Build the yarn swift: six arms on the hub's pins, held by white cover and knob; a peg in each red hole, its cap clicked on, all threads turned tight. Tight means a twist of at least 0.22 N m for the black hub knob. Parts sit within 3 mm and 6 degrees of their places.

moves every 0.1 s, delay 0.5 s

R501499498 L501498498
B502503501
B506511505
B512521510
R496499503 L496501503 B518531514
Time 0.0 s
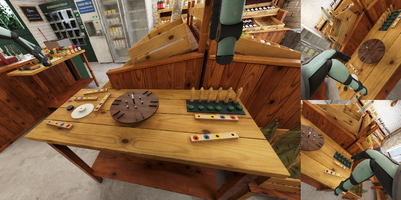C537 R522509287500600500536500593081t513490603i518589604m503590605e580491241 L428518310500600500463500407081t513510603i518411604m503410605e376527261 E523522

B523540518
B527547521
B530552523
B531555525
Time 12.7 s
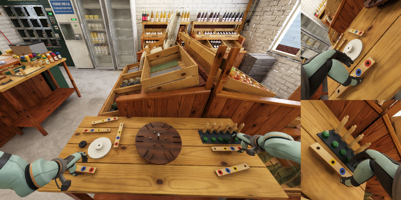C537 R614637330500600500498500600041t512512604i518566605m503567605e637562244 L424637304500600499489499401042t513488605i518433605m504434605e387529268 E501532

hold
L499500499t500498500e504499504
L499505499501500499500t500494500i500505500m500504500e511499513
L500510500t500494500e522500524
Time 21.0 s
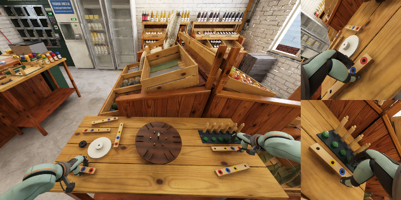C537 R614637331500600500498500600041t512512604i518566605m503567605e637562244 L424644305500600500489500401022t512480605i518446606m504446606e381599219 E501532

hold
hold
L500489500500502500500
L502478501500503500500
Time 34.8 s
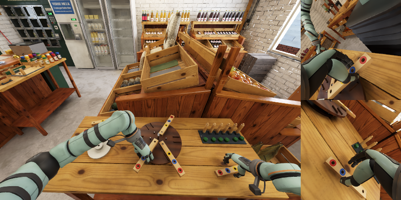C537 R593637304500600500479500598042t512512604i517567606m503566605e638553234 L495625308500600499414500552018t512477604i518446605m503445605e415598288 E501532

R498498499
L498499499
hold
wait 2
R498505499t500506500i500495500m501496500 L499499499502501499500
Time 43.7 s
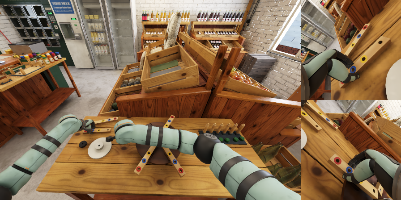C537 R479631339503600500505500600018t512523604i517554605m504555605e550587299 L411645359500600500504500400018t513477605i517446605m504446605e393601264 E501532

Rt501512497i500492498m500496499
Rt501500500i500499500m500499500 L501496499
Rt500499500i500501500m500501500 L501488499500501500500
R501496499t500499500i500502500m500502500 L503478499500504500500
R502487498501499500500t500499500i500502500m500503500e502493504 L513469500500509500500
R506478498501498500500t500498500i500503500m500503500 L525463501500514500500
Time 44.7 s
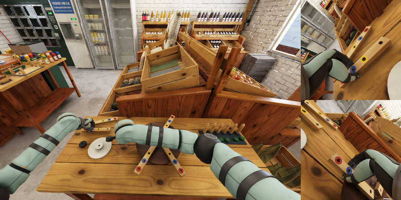C537 R479629339503600500504500600023t512521605i517556606m504557605e551586299 L412639359500600500500500400018t513477605i517446605m504446605e392598265 E501532

R557484494500488500500t501499500 L555485504500519500500
R557485494499488500500 L555491504500518499500
R557487495499488500500 L555494504500518499500
R557488495499488500500 L556495504500519500500
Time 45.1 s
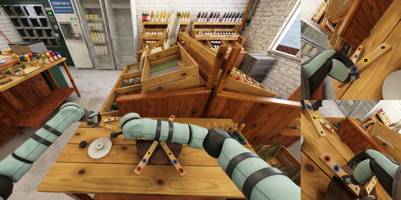C537 R492617338502600500492500600040t512513605i517565606m504566605e567583302 L432625362500600500470500404018t513477605i517446605m504446605e396595274 E501532

R558489494499488500500 L557495504500519500500
R558489494499488500500 L556495504501518499500
R558489494500489500500 L556495504501518499500
R557489494500489500500 L554497504500518500500
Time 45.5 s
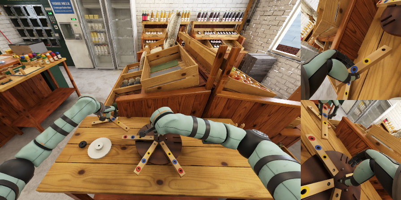C537 R513612336501600501476500597042t513512605i517567606m504567605e594581296 L453621364500600500448500415018t513477605i517446605m504446605e405594284 E501532

R557489495500488500500 L545502503500516500500
R556489495500488500500 L534507502501513499500
R555489495500488500500e524481460 L520510500501508499500
R555489494500488499500 L507510499i500515495m499510496
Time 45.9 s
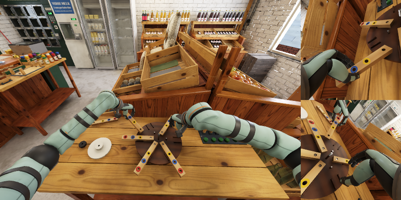C537 R538607334501600500459500591042t513512605i517567606m504567605e617575280 L477620366500600500426500433018t513477605i517446605m504446605e421591294 E501532

R555489494500488499500 L501505499
R555489495499488500500
R551491495499489500500
R544495496500491499500 L499499499500500500500t507475491i499513495
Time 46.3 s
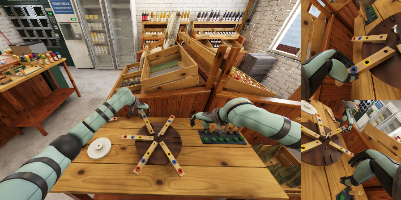C537 R566602332500600500442500581042t513512605i517567606m504567605e631565261 L496623368500600500412500452018t510477604i517447605m504445606e434589299 E501532

R528502497500493499500
R514507497500495499500
R505505498
Lt508475490
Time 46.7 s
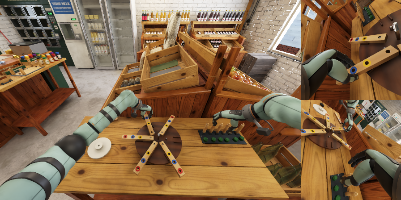C537 R587599331499600500430500571042t513512605i517567606m504567605e636557248 L497625368500600500412500452018t509477604i518447605m503445606e435590299 E501532

hold
hold
hold
hold
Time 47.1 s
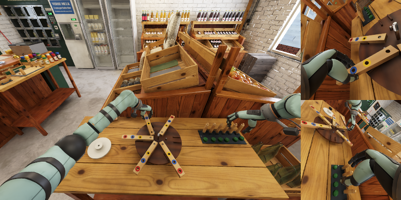C537 R599600330500600500424500565042t513512605i517567606m504567605e636557246 L496625368500600500412500453018t510477604i518447605m503445606e435590299 E501532

R498498499 L499499499t508475491m501511495
R497498498 L498499499
R497498498
hold
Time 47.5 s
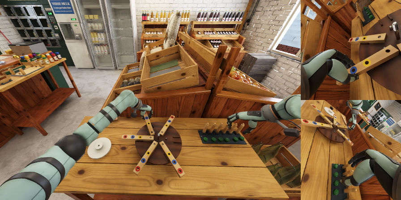C537 R599601330500600500424500565042t513512605i517567606m504567605e637557246 L496625368500600500412500453018t510477604i518447605m503445606e435590299 E501532

hold
hold
L499498499498498498500t509475491
L500497499495495497500
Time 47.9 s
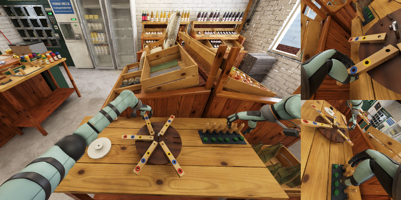C537 R598600330500600500424500565042t513512605i517567606m504567605e636557246 L496625368500600500412500453019t511477604i518447605m503445606e435590299 E501532

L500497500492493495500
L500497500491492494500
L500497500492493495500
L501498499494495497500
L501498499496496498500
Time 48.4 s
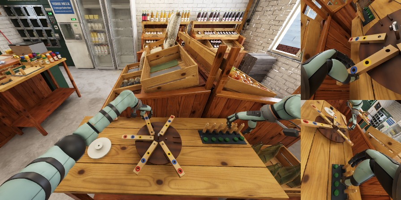C537 R598600330500600500424500565042t513512605i517567606m504567605e637557246 L496625368502600496413500450019t511478604i518448605m503445606e435589299 E501532

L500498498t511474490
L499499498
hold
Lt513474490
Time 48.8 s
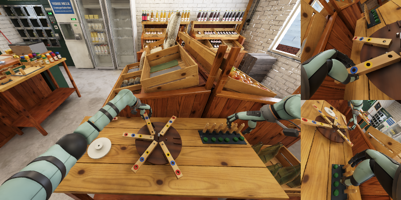C537 R598600330500600500424500565042t513512605i517567606m504567605e637557246 L497624368509599486418499443019t510478604i518448605m503445606e437588300 E501532

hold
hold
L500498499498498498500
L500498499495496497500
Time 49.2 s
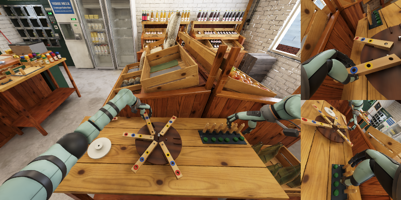C537 R598600329500600500424500565042t513512605i517567606m504567605e637557246 L497624368510598484419499441019t510477604i518448605m503444606e437588300 E501532

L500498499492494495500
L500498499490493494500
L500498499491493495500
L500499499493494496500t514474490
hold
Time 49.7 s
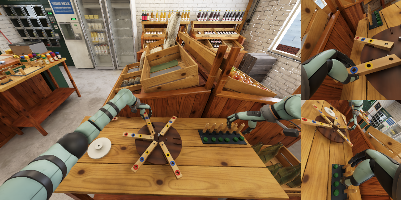C537 R598600330500600500424500565042t513512605i517567606m504567605e637557246 L497624368514597479421498439019t510478604i518448605m503444606e437587300 E501532

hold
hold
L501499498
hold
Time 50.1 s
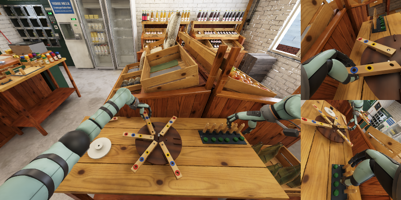C537 R598600329500600500424500565042t513512605i517567606m504567605e637557246 L497624368521593469425495434019t510478604i518448605m503444606e439586301 E501532

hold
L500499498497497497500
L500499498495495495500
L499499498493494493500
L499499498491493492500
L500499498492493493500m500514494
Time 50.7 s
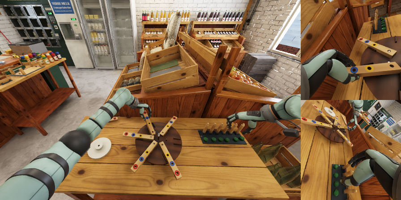C537 R598600329500600500424500565042t513512605i517567606m504567605e637557246 L497624368522592469425495433020t511478604i518447605m503444606e439586301 E501532

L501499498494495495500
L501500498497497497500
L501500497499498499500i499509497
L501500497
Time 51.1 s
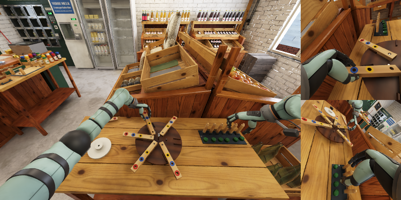C537 R598600329500600500424500565042t513512605i517567606m504567605e637557246 L496624368533586461430495429020t511478604i519447605m503443606e440586301 E501532

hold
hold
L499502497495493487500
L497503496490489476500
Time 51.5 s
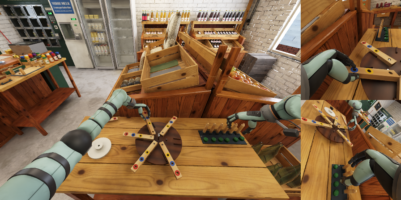C537 R598600329500600500424500565042t513512605i517567606m504567605e637557246 L496624368538582458432494427018t512477604i518450604m502442606e441586301 E501532

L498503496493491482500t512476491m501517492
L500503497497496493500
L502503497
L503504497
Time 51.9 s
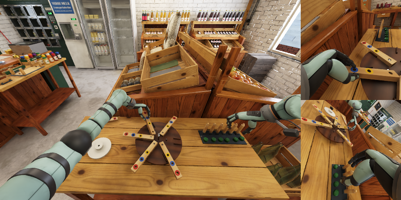C537 R598600329500600500424500565042t513512605i517567606m504567605e637557246 L496624368541581457433495426018t512476604i519450605m502442607e440587300 E501532

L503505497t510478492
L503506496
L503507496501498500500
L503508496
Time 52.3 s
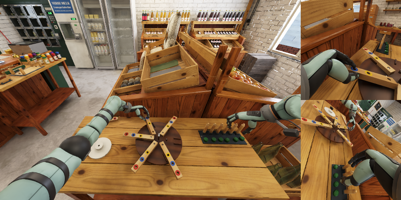C537 R598600329500600500424500565042t513512605i517567606m504567605e637557246 L496625368560566455439502421018t514475604i518449605m502440607e440590299 E501532

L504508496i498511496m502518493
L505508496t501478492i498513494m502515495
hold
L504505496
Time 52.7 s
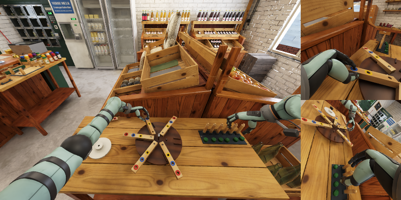C537 R598600329500600500424500565042t513512605i517567606m504567605e637557245 L496627368561566455439502421018t514475603i519449605m501440607e441590299 E501532

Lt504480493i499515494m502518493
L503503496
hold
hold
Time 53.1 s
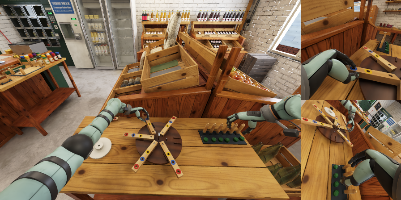C537 R598600329500600500424500565042t513512605i517567606m504567605e637557246 L496629368561565455439502421018t513474603i518447605m502438608e442589299 E501532

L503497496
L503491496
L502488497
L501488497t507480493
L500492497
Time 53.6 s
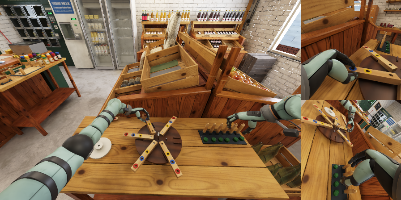C537 R598600330500600500424500565042t513512605i517567606m504567605e637557246 L496629368561566456440502420018t511473603i517447605m503438608e442589299 E501532

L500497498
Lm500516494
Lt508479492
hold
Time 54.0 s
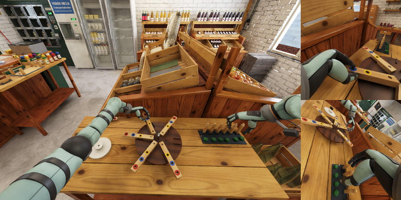C537 R598600329500600500424500565042t513512605i517567606m504567605e637557246 L496625368561566456440502420018t511474603i517447605m503439607e439591298 E501532

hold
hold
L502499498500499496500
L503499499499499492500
